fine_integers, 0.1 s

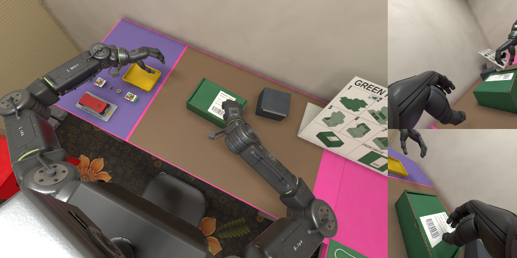R 521 -52 930, 30 14 -94, 85 40 33, 18, tips 13 23 105, 20 53 106, 6 53 105, -8 34 56, -18 33 50. L 568 272 956, 23 -63 -74, -65 47 -60, 48, tips 13 -9 104, 18 -70 106, 3 -70 106, -11 -70 102, -23 -72 92. Base. Camera 208 -53 1556, 29 12 -95, 44 -90 2
52096,-5202,92955,15713,24726,4138,1778,1305,2280,10521,1987,5337,10556,552,5298,10516,-844,3352,5571,-1806,3309,4984,56776,27246,95551,11477,-26538,11146,4830,1264,-891,10433,1811,-6992,10578,339,-6968,10573,-1096,-7025,10239,-2341,-7206,9184,0,0,0

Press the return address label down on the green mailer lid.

50196,-10899,94388,14779,25657,3935,1562,1297,2542,10487,1985,5334,10557,551,5300,10513,-846,3353,5571,-1788,3309,4995,56775,27176,95584,11483,-26547,11137,4832,1315,-947,10432,1809,-6984,10579,342,-6981,10576,-1093,-6995,10240,-2335,-7220,9181,-11,1,1
